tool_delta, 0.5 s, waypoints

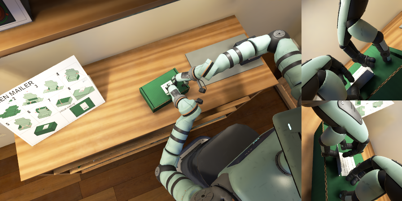R 119 932 408, -2 100 1, -97 -2 23, 21, tips 13 23 104, 18 56 105, 4 57 105. L 71 930 368, -18 94 29, 50 34 -80, 3, tips 14 -26 91, 15 -48 92, 5 -36 63. Base. Camera 1826, -3 94 33, 100 3 0

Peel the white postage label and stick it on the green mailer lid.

R500498510502501500504t500499500i500500500m499505503 L500502501500500500497t500493499i501506499m500500500 B500500500
